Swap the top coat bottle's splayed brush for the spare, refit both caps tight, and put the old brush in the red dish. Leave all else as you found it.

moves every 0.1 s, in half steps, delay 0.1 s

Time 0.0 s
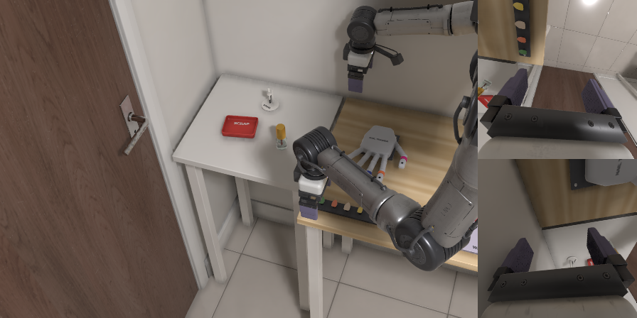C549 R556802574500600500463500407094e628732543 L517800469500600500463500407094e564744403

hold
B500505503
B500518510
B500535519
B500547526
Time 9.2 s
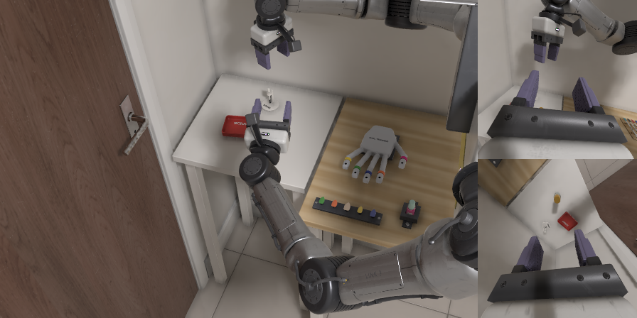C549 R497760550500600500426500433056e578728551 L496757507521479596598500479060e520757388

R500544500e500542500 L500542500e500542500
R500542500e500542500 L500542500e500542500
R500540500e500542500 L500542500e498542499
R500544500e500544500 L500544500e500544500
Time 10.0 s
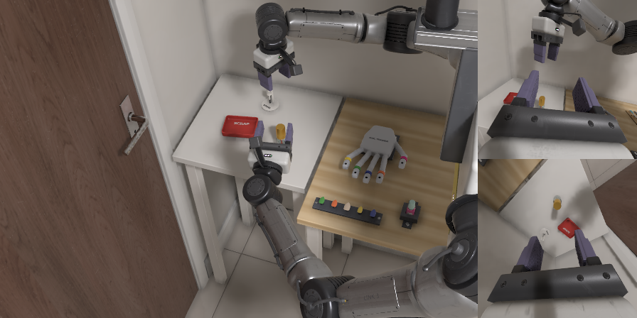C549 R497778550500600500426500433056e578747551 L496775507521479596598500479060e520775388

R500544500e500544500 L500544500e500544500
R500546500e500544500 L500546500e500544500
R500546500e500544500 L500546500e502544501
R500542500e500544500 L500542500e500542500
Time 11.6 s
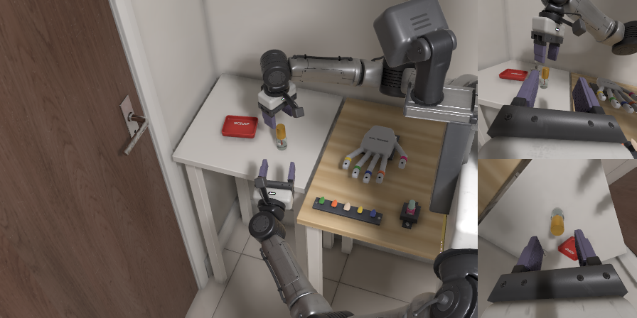C549 R497814550500600500426500433056e578783551 L496811507521479596598500479060e519811388

R500514500e500516500 L500514500e498516499
L500508500e500506500
hold
hold
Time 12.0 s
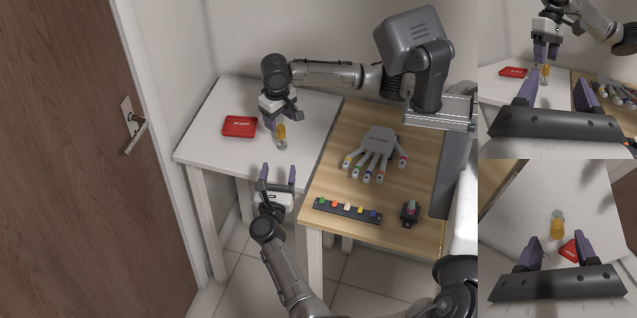C549 R497816550500600500426500433056e577786551 L496813507521479596598500479060e519815388

R501532498
R502558494500500500481
R503562493
R501546496
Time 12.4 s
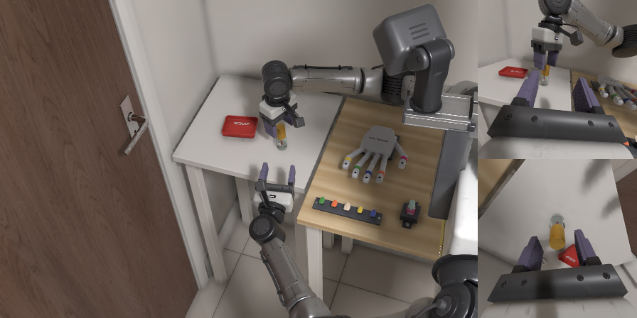C549 R498823549500600500426500433056e578789550 L496813507521479596598500479060e519815388

R499524502
hold
hold
R500500500500500500463
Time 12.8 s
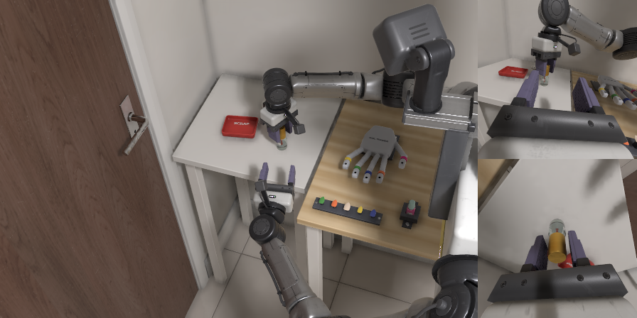C549 R498828549500600500426500433037e579791549 L496813507521479596598500479060e519815388

L500500500
hold
R500500500
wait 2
R500490500
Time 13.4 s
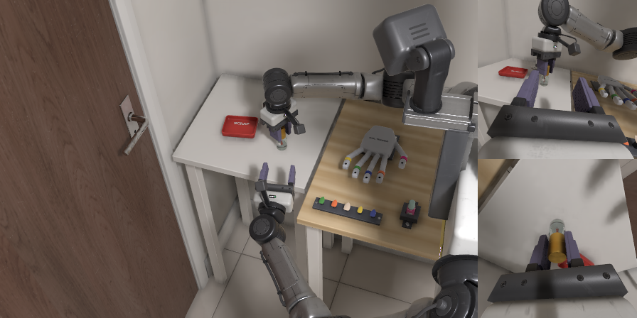C549 R498828549500600500426500433026e579791549 L496813507521479596598500479060e519815388

R501476498
R498446493
R498422482e491466518
R498412461e488446525
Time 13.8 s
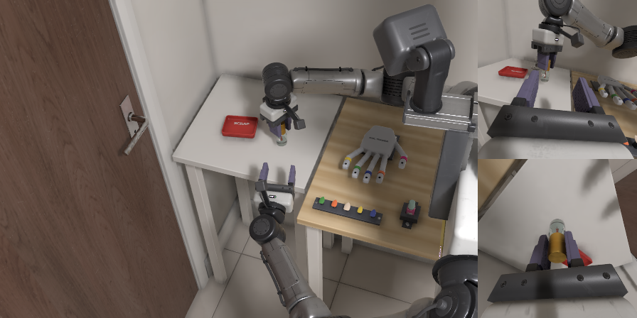C549 R498820548500600500426500433026e579789550 L496813507521479596598500479060e519815388

R502420441e487438527
R501436421e481442521
R502452408e475448514
R501468399e469462503
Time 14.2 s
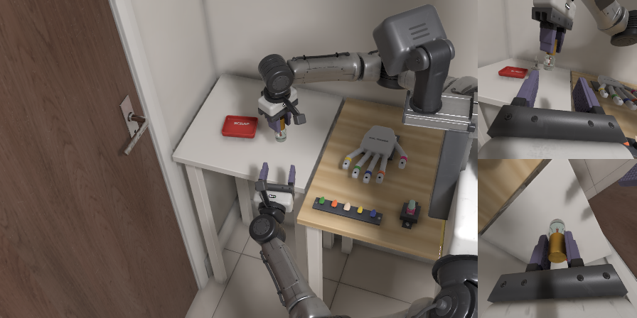C549 R498805535500600500426500433026e576778555 L496813507521479596598500479060e519815388

R501482399e465472497
R501498410e464492488 L502494501
R501508427e470508484 L505490504
R500508457e483510489 L508492523
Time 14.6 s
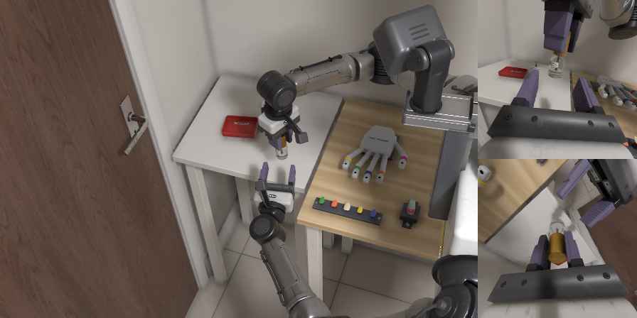C549 R498802516500600500426500433026e569772555 L497812507521479596598500479060e518815388

R500504483 L511498543500500500484
L510498545
L507498533
L502500511
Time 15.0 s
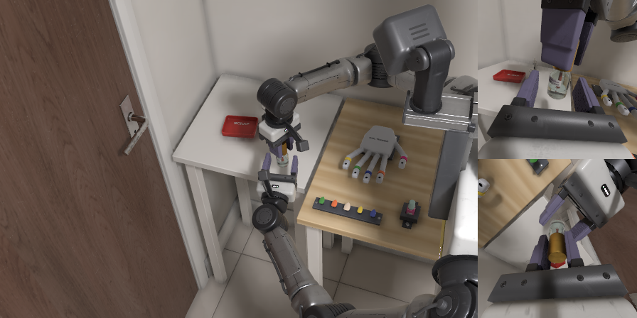C549 R498803512500600500426500433026e567773553 L499811514521479596598500479060e520814394

hold
R498500499
L499500502500500500460
L499500502500500500460
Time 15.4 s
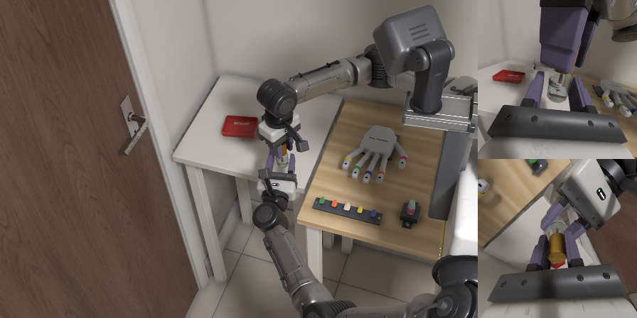C549 R498803512500600500426500433026e567773553 L499811515521479596598500479040e520813396

L500500500500500500465
hold
hold
hold
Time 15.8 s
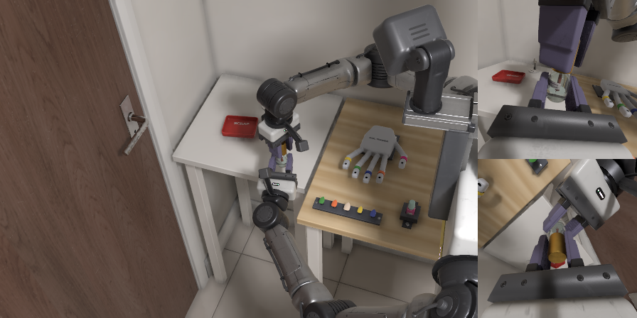C549 R498803512500600500426500433026e567773553 L499811515521479596598500479031e520813396

hold
hold
R500494500
R500486500e498480506
R500474500e496468509
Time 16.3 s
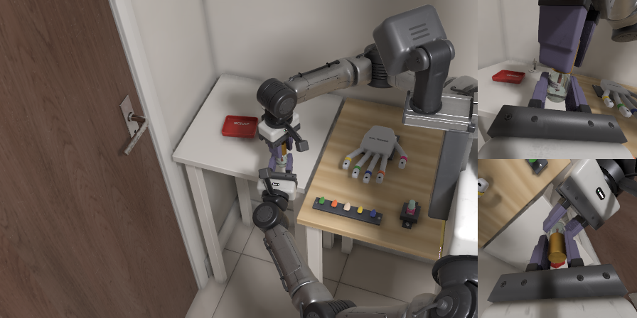C549 R498803512500600500426500433026e567773553 L499811515521479596598500479031e520813396

R502464501e495472507
R500456500e495474507
R500450500498502499500e493464508
R501470513500520500500e504464512
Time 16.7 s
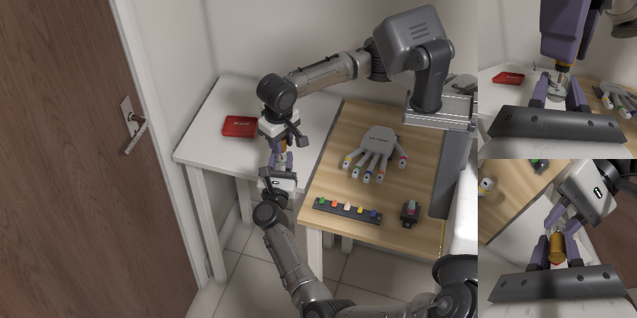C549 R498797512499600500426500433026e566768555 L499811515521479596598500479031e520813396

R501484530500544500500
R503500546500566500500
R504512555500578500500
R503526559500584500500
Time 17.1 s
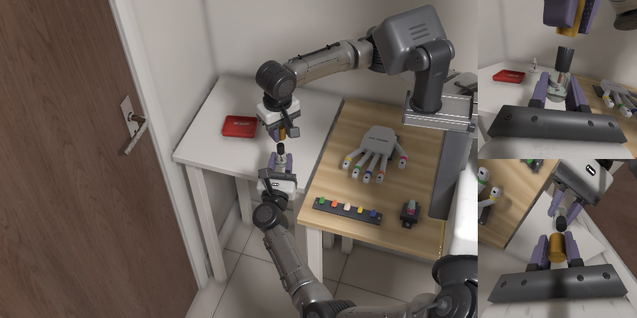C549 R498793518500600500410500456026e568763557 L499812515521479596598500479031e520813396

R503536557500582500500
R504550555500580500500
R504560551500574500500
R502574544500566500500
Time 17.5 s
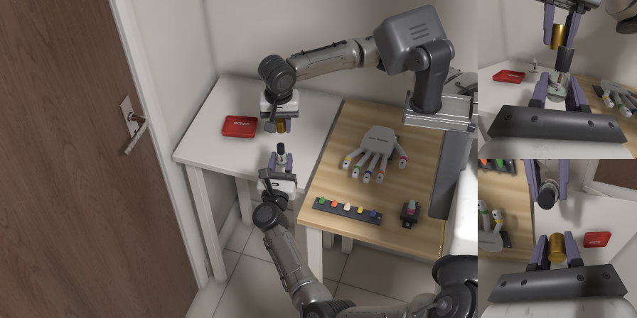C549 R499800530500600500401500514026e574766559 L499812515521479596598500479031e520813396

R503586537502556501500
R502596529502544501500 L500500500
R502602522500532500500
R501600513500520500500
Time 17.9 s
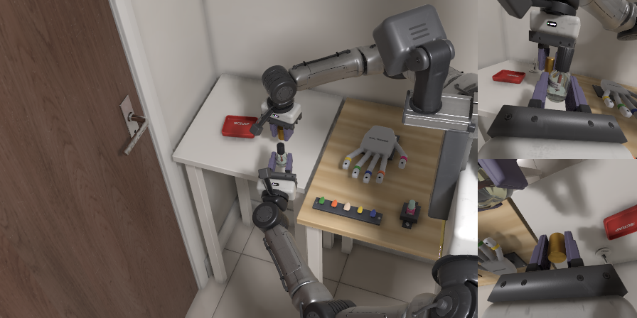C549 R499818538500600500415500553026e579772558 L499812515521479596598500479031e520813396

R501594509500512500500
R499568502
R500542500
R500520500
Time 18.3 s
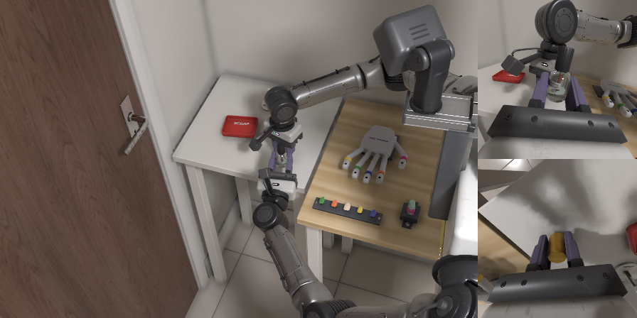C549 R500836540501600500421501562026e579779555 L499812515521479596598500479031e520813396

R500510500500500500510
R500504500500500500509
hold
hold
